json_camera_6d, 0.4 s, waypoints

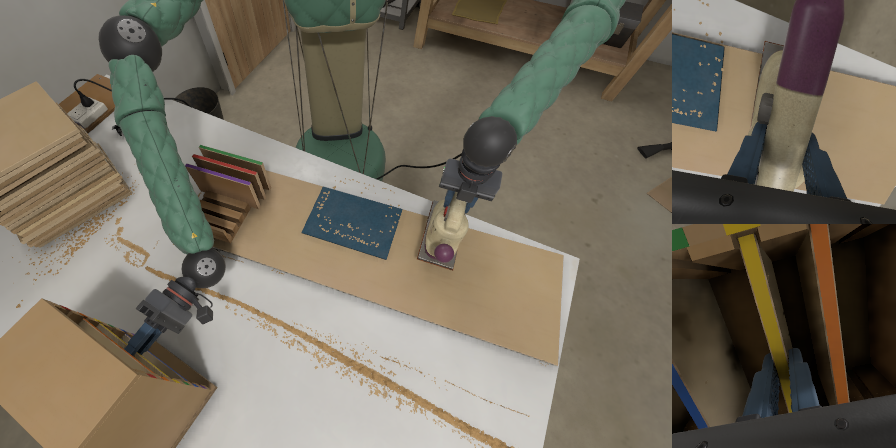R -390 250 650, -52 75 -41, -3 -50 -87, 11. L 282 -45 797, 3 49 87, 94 29 -20, 34. Base. Camera 1669, -3 -49 -87
{"right": {"position": [-0.390, 0.250, 0.650], "rotation": [0.856, 0.432, -0.283, -0.035, -0.499, -0.866], "gripper": 0.011}, "left": {"position": [0.282, -0.045, 0.797], "rotation": [0.350, -0.821, 0.450, 0.936, 0.291, -0.197], "gripper": 0.034}, "base": [0.000, 0.000, 0.000]}

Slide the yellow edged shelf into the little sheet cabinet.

{"right": {"position": [-0.391, 0.251, 0.648], "rotation": [0.853, 0.437, -0.286, -0.035, -0.498, -0.867], "gripper": 0.026}, "left": {"position": [0.282, -0.048, 0.793], "rotation": [0.352, -0.821, 0.449, 0.935, 0.292, -0.199], "gripper": 0.024}, "base": [0.000, 0.000, 0.000]}
